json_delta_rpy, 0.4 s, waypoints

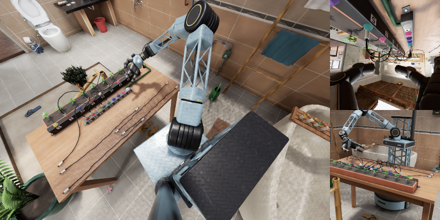R 792 -32 184, 28 84 -47, -95 31 -1, 48, tips 0 -37 158, 30 124 157, 0 35 160, -30 124 157. Base. Camera -8 163 830, 39 -30 -87, -61 -79 0

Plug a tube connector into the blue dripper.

{"arm": {"position": {"x": -60.3, "y": 112.1, "z": 1.5}, "rotation": {"roll": -9.0, "pitch": 8.3, "yaw": 8.3}, "thumb": {"thumb_x": 0.0, "thumb_y": -1.1, "thumb_z": 0.0}, "index": {"index_x": 0.0, "index_y": 0.4, "index_z": -0.1}, "middle": {"middle_x": 0.0, "middle_y": 0.4, "middle_z": 0.2}, "ring": {"ring_x": 0.0, "ring_y": 0.5, "ring_z": -0.4}}, "base": {"forward": -0.1, "left": 0.0, "turn_left": 0.0}}
